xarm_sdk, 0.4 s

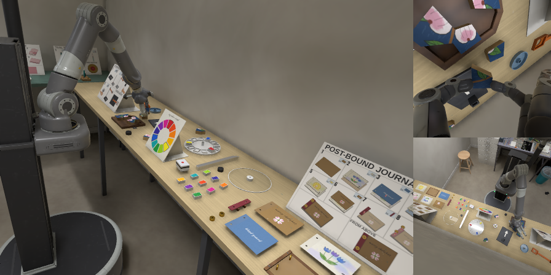R 555 358 86, 43 32 -84, 33 82 48, 33, tips 0 -30 158, 30 122 159, 0 27 160, -30 126 155. Base. Camera 49 -1183 625, 49 77 -40, 86 -49 12
arm.set_servo_cartesian([554.7, 358.4, 86.4, 150.6, 14.4, 150.1])
arm.set_gripper_position(186)
arm.move_thumb(0.0, -29.8, 157.9)
arm.move_index(30.3, 122.3, 159.2)
arm.move_middle(0.0, 26.9, 160.1)
arm.move_ring(-30.3, 125.8, 155.2)
base.move(0.0, 0.0, 0.0)

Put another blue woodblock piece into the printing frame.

arm.set_servo_cartesian([523.5, 342.1, 88.8, 167.1, 10.6, 169.2])
arm.set_gripper_position(102)
arm.move_thumb(0.0, -23.2, 155.6)
arm.move_index(30.3, 126.5, 155.0)
arm.move_middle(0.0, 15.0, 154.9)
